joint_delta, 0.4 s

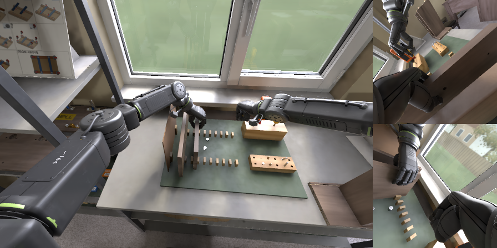R joints 98 46 -122 92 64 -19 39, 624 -182 914, 17 10 -98, 85 49 20, 0, tips 18 37 67, 14 40 105, 5 37 63, -9 34 55, -19 32 50. L joints 73 7 -84 39 111 -63 -70, 613 -11 858, 0 0 -100, 1 100 0, 9, tips 13 -27 104, 17 -48 105, 3 -49 106, -11 -53 103, -25 -52 93. Torso joints 721. Base. Head 4 47. Camera 135 4 1390, 68 5 -73, 7 -100 0

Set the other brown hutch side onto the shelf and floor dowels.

R498501501501496500502500t500501500i499500500m500500500r500500500l500500500 L577545480598522476586491t508455466i500526485m501519489r500500500l500500500 T501 B500500500
